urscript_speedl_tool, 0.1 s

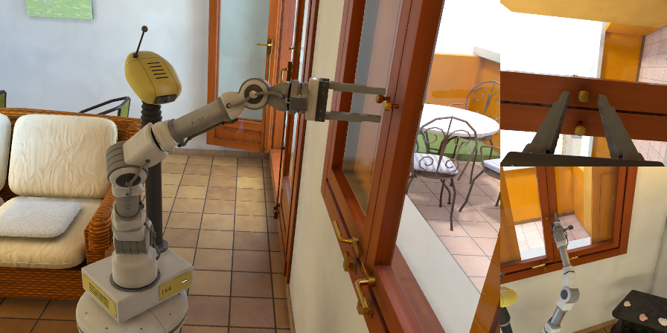R 264 219 893, 99 0 -16, 0 100 0, 44. Camera 1719, 2 38 93, 100 -5 0

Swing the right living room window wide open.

speedl(in_tool([0.000, 0.002, 0.052, 0.00, 0.00, 0.00]), a=5)
rq_move(151)
